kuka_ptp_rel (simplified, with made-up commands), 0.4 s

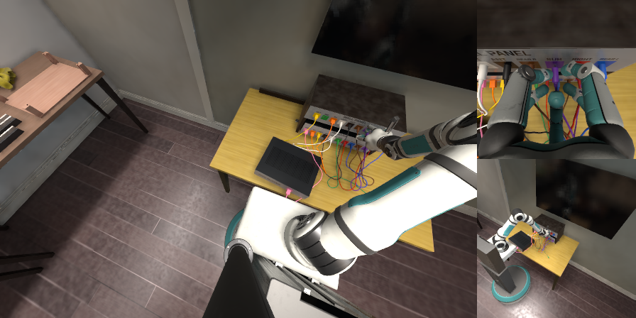R joints 30 34 114 115 23 6, 655 -236 953, 72 0 -70, -57 -58 -58, 26, tips 0 -24 147, 27 -12 148, 13 14 142, 12 -17 93, -21 -7 142. Torso joints 714. Base. Camera -2 208 1637, 39 16 -91, 37 -93 0

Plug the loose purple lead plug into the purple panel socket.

PTP_REL {A1 -0.01, A2 0.05, A3 0.02, A4 0.16, A5 0.03, A6 -0.17}
GRIP(23.2)
SET_middle({middle_x -2.2, middle_y -2.0, middle_z 2.5})
SET_little({little_x 4.5, little_y 0.6, little_z 1.8})
